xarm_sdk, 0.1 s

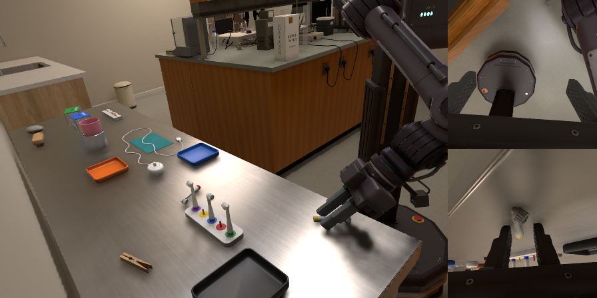R 604 -389 16, 1 -71 -71, 100 2 0, 26. L 503 -99 296, 0 0 -100, 0 -100 0, 110. Camera 1079 -501 417, -88 -14 -45, -10 99 -11
right.set_servo_cartesian([604.2, -388.9, 15.6, -179.8, 45.1, 91.1])
right.set_gripper_position(202)
left.set_servo_cartesian([502.5, -99.3, 296.1, -179.9, 0.0, 0.0])
left.set_gripper_position(850)

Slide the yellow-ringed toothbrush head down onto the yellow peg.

right.set_servo_cartesian([604.3, -388.9, 14.0, -179.7, 45.0, 91.2])
right.set_gripper_position(0)
left.set_servo_cartesian([503.2, -99.1, 295.8, -180.0, 0.0, 0.0])
